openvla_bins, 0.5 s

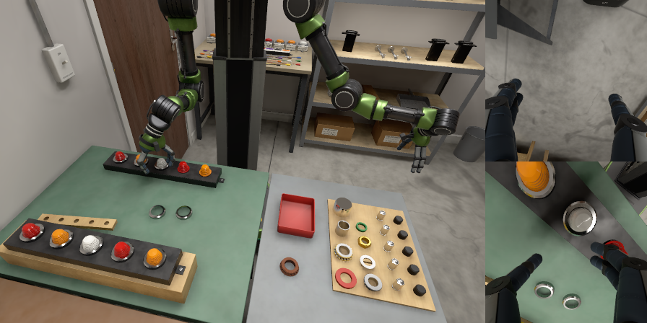R -323 17 1018, -3 75 66, 81 -37 46, 73, tips 0 -45 145, 12 45 147, -12 44 147. L 705 -15 1137, -3 76 65, -1 -65 76, 126, tips 0 75 145, 12 -74 147, -12 -74 147. Camera 761, 3 -76 -65

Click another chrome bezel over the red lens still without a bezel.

139 198 75 127 116 118 149 128 128 128 128 128 128 128 128 128 128 128 128 128 128 128 255 128 128 128 128 128 128 128 128 128
